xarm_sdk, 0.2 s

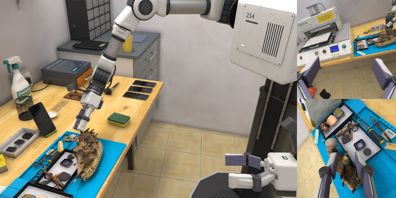R 751 -239 145, 61 43 -66, 19 -89 -41, 34. L 583 328 333, 76 -63 -15, -63 -69 -35, 96. Camera 919 599 718, -43 -76 -48, -88 48 1
right.set_servo_cartesian([751.3, -238.9, 145.5, -148.5, -38.9, -9.0])
right.set_gripper_position(302)
left.set_servo_cartesian([582.5, 327.8, 332.8, -112.8, -67.8, -108.2])
left.set_gripper_position(850)

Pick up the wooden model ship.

right.set_servo_cartesian([751.1, -239.5, 146.6, -148.6, -38.9, -8.9])
right.set_gripper_position(1)
left.set_servo_cartesian([582.6, 327.5, 332.8, -112.7, -67.7, -108.3])
